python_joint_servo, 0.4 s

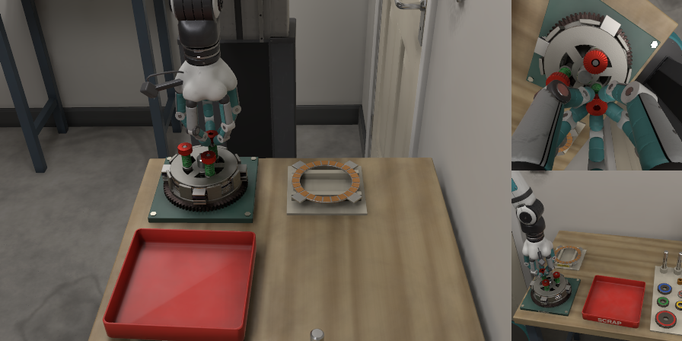R joints 0 29 129 1 22 -156, 451 4 959, 0 0 -100, -91 41 0, 20, tips 0 -18 146, 17 -6 146, 10 15 146, -11 14 146, -17 -5 146. Torso joints 816. Base. Camera 1372 173 1562, -80 -8 -59, -7 100 -5
arm.servo_j([-0.007, 0.506, 2.259, 0.011, 0.378, -2.717])
arm.gripper.move(0.020)
arm.move_thumb(0.000, -0.018, 0.146)
arm.move_index(0.017, -0.006, 0.146)
arm.move_middle(0.010, 0.015, 0.146)
arm.move_ring(-0.011, 0.014, 0.146)
arm.move_little(-0.017, -0.005, 0.146)
torso.move(0.816)
base.move(0.000, 0.000, 0.000)

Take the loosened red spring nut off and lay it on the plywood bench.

arm.servo_j([-0.006, 0.481, 2.264, 0.008, 0.400, -2.670])
arm.gripper.move(0.005)
arm.move_thumb(0.000, -0.002, 0.137)
arm.move_index(-0.003, 0.001, 0.133)
arm.move_middle(-0.003, -0.006, 0.130)
arm.move_ring(0.004, -0.004, 0.133)
arm.move_little(0.000, 0.002, 0.135)
